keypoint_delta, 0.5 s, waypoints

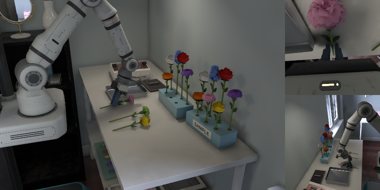R -150 640 1240, -39 91 -13, 32 0 -95, 13. Camera 660, 0 43 90, 100 1 0

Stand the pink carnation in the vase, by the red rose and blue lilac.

R500492501505500486498500510
